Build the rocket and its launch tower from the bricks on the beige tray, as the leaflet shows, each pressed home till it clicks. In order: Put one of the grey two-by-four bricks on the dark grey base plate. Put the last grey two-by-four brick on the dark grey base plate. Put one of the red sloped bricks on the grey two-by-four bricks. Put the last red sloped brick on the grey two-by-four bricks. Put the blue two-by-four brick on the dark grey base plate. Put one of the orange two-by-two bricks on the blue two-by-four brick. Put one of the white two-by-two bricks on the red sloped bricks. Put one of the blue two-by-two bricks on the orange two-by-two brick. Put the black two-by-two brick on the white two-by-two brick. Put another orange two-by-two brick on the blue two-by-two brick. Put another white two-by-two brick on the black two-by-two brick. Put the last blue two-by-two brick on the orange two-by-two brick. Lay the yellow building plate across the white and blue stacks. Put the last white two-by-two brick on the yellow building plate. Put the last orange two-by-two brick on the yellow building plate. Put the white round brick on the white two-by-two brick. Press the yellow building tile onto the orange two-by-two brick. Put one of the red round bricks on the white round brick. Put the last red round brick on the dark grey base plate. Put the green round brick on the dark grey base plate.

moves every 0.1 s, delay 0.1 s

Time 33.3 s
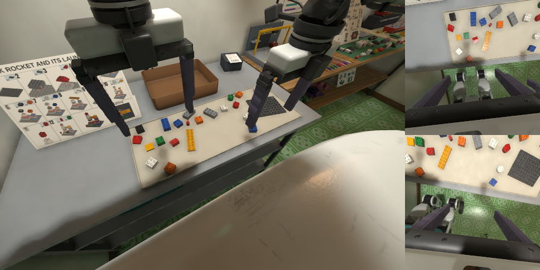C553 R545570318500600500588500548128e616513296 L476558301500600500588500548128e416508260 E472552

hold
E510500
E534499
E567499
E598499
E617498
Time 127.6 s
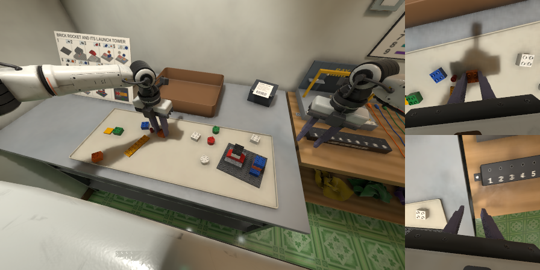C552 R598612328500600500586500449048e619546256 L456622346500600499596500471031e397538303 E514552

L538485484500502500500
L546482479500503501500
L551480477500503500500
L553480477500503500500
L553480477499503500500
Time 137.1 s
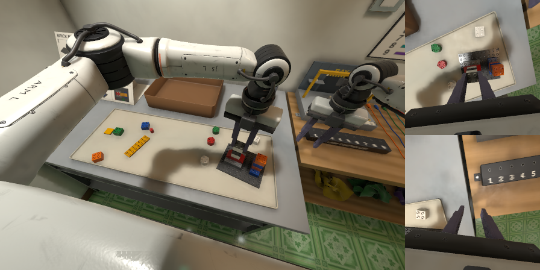C552 R598613328500600500586500449048e619546256 L530602315500600500589500454031e455531315 E514552

L500501499
L501501500
L501502500
L500508500e499501500
L500513500e499502500
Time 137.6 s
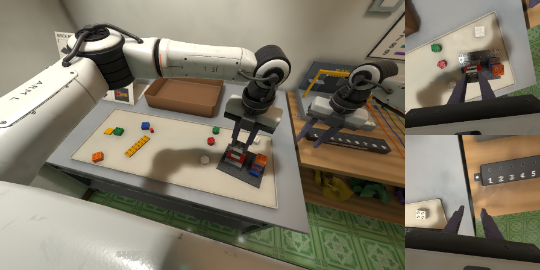C552 R598613328500600500586500449048e619546256 L530602315500600500589501454031e455531315 E514552

L500511500
hold
hold
L500505500
L500501500500500500514
L500500500
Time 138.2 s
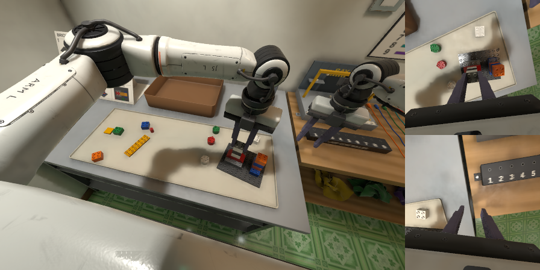C552 R598612328500600500586500449048e619546256 L530602315500600500589500454031e455530315 E514552

hold
hold
L500497500
L499484500
L496472502500499500504
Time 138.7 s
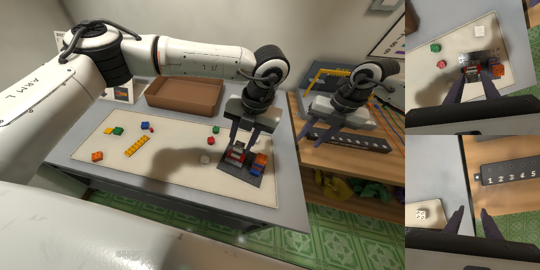C552 R598612328500600500586500449048e619545256 L530601315500600500589500454045e455529315 E514552

L481471509500496500500
L464477516500493500500
L452492521499491500500
L447506524499491500500
L445513525500491501500
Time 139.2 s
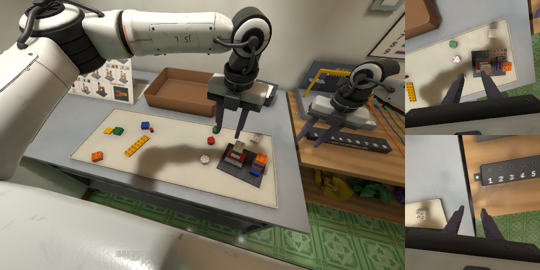C552 R598612328500600500586500449048e619546256 L513590323501600500593499464049e435525315 E514552

L445515525500491501500
L445516524500491501500
L445515524500490501500
L445515524500490501500e459505486
L445515524500491500500e464504485
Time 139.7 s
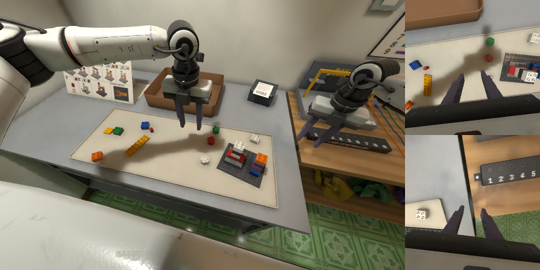C552 R598612328500600500586500449048e619545256 L483598336500600500598500482049e409530310 E514552

L446515525500491500500
L446515525500491501500
L445515524500491501500
L446515524500491501500
L449517523500491500500
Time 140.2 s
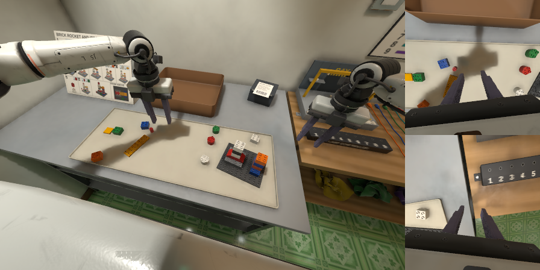C552 R598612328500600500586500449048e619545256 L452606349500600500600500499049e394534301 E514552

L455518520501492500500
L466519515501494501500
L479519510500496501500
L490513505
hold
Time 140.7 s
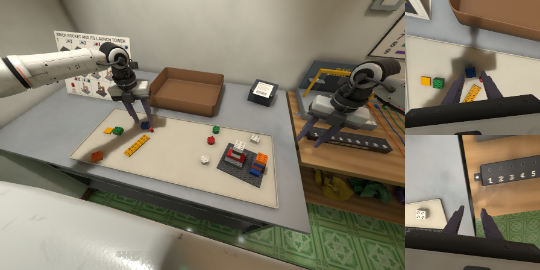C552 R598612328500600500586500449048e619545256 L434616357500600499599500511049e390538298 E514552

hold
L501499499501500500500
L500500500
hold
L500501500
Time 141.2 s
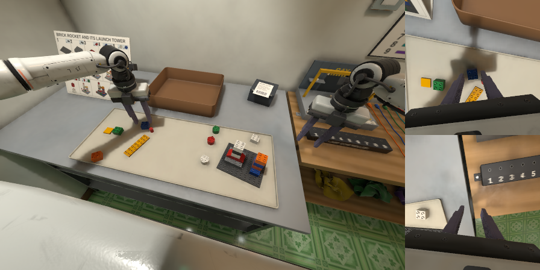C552 R598612328500600500586500449048e619545256 L433617357500600500599500510049e389538298 E514552

L501506499
L500512499e502500502
L500513500
L501510500
L500507499
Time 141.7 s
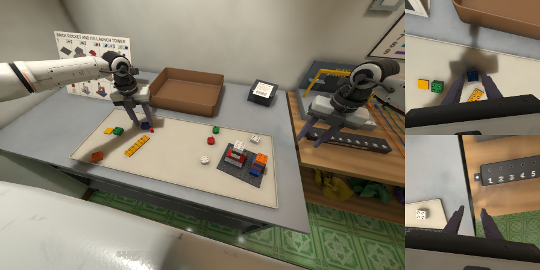C552 R598612328500600500586500449048e619546256 L434622357500600500599500510049e390539298 E514552

L500502500
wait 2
L500500500500500500460
L500500500500500500460
L500500500500500500460
hold
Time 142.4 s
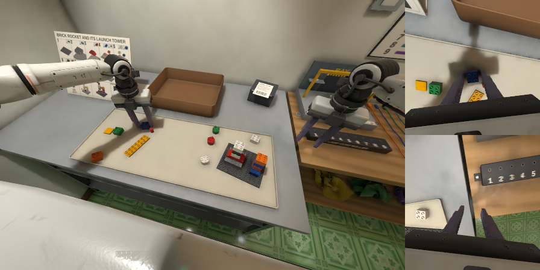C552 R598612328500600500586500449048e619546256 L434623357500600500599500510038e390539298 E514552

L500500500500500500462
hold
L500492500
L501477500
L510466496500502500500
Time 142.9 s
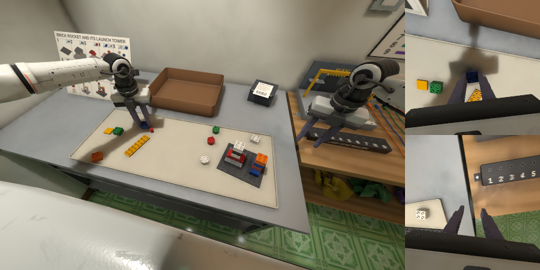C552 R598612328500600500586500449048e619546256 L434618357500600500599500510031e389537298 E514552

L523462489499505500500
L536467483500507500500
L547476479500507500500
L553484476499507500500
L556488475499508500500e527492518
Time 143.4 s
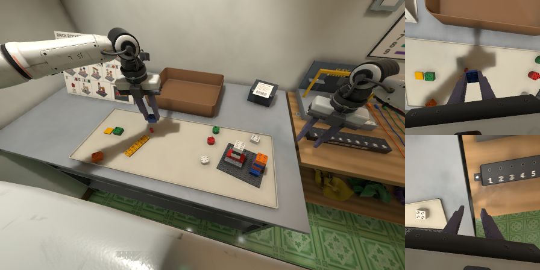C552 R598612328500600500586500449048e619546256 L455603348500600500600500499031e395532302 E514552

L556491474500508500500e528492517
L555491474500508500500e532493517
L555490474499508499500e537493517
L556490475499508499500
L556490475500507499500
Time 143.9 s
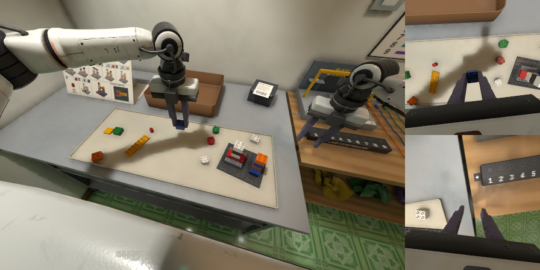C552 R598612328500600500586500449048e619546256 L485597334499600500599501483031e414528311 E514552

L556490474500507499500
L555490475500508499500
L555491475500508500500
L556490475500508499500
L556490474500508499500
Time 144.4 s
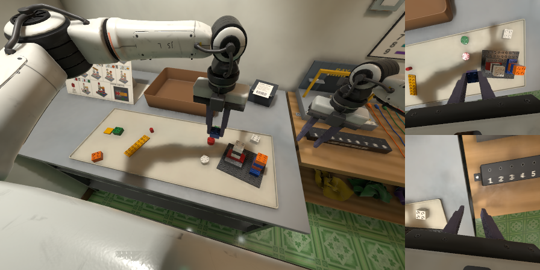C552 R598612328500600500586500449048e619546256 L516592320499600500595501469031e442525316 E514552

L555491475500507499500
L555494475500507499500
L550501477500507499500e549496486
L542512481501507499500e539503487
L529520487501505499500
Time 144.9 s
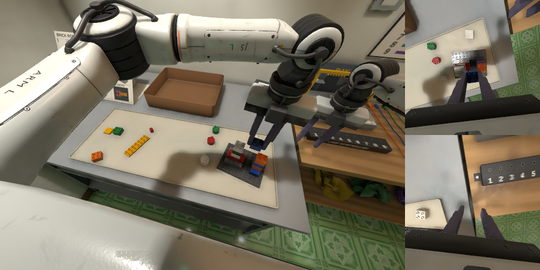C552 R598612328500600500586500449048e619546256 L544592308499600500590501457031e469525310 E514552

L514524494500503499500
L504519499
hold
L499502501
hold
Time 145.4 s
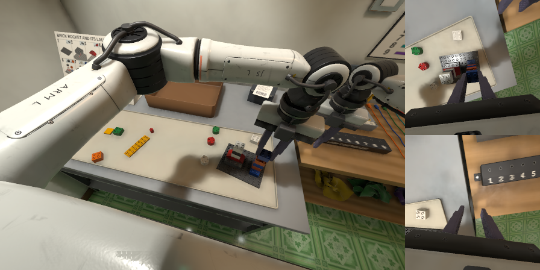C552 R598613328500600500586500449048e619546256 L548599306500600500589500454031e473529309 E514552

L500500500
L500502500
L500507501
L500508501
L500504501
